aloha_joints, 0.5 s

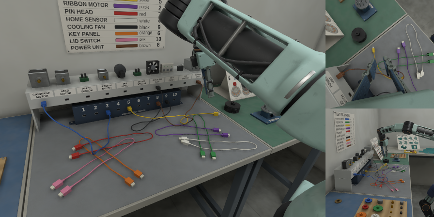R joints 2 72 -67 61 44 74 72, 532 -394 938, -20 -26 -95, -81 59 1, 26. Torso joints 371. Base. Camera 86 258 1263, 66 -58 -49, -63 -77 6
[0.040, 1.249, -1.175, 1.070, 0.775, 1.298, 1.264, 0.19, 0.371, 0.000, 0.000, 0.000]

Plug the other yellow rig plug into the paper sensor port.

[0.195, 1.349, -1.145, 0.889, 0.804, 1.340, 1.424, 0.19, 0.371, 0.000, 0.000, 0.000]
